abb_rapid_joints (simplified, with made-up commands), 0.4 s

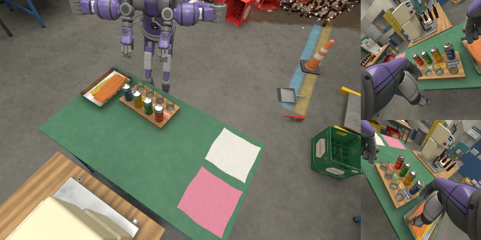R joints 129 41 -88 131 -112 91 -91, 441 -74 242, 1 0 -100, 100 0 1, 64, tips 15 7 125, 21 86 126, 3 86 126, -12 86 121. L joints 138 51 -99 134 70 -83 85, 440 122 242, 1 0 -100, -100 0 -1, 63, tips 15 -8 125, 21 -85 126, 4 -86 125, -13 -87 121. Torso joints 443. Base. Camera 1385 274 1035, -53 0 -85, -10 99 6
T_ROB_R: MoveAbsJ [128.5,41.1,-87.8,130.7,-111.9,91.5,-91.2], v10, fine, tool0;
T_ROB_R: g_MoveTo 63.8;
T_ROB_R: Set_thumb [14.9,7.0,124.7];
T_ROB_R: Set_index [20.9,85.6,125.9];
T_ROB_R: Set_middle [3.5,86.0,125.7];
T_ROB_R: Set_ring [-12.3,86.3,121.3];
T_ROB_L: MoveAbsJ [138.4,51.0,-98.6,134.0,70.1,-82.7,85.1], v10, fine, tool0;
T_ROB_L: g_MoveTo 62.9;
T_ROB_L: Set_thumb [14.7,-7.6,124.5];
T_ROB_L: Set_index [21.4,-85.4,125.7];
T_ROB_L: Set_middle [3.6,-85.5,125.0];
T_ROB_L: Set_ring [-13.0,-86.5,121.2];
Set_torso [443.0];
Set_base [0.0,0.0,0.0];

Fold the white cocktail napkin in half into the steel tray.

T_ROB_R: MoveAbsJ [128.5,41.0,-87.8,130.6,-111.9,91.5,-91.2], v80, fine, tool0;
T_ROB_R: Set_thumb [14.9,7.1,124.8];
T_ROB_R: Set_index [20.8,85.8,125.9];
T_ROB_R: Set_middle [3.5,86.2,125.7];
T_ROB_R: Set_ring [-12.3,86.5,121.3];
T_ROB_L: MoveAbsJ [138.4,51.1,-98.6,134.0,70.1,-82.6,85.0], v100, fine, tool0;
T_ROB_L: g_MoveTo 62.6;
T_ROB_L: Set_thumb [14.8,-7.6,124.5];
T_ROB_L: Set_index [21.4,-84.8,125.7];
T_ROB_L: Set_middle [3.6,-84.9,125.0];
T_ROB_L: Set_ring [-12.9,-86.1,121.6];
Set_base [10.5,37.1,-1.0];
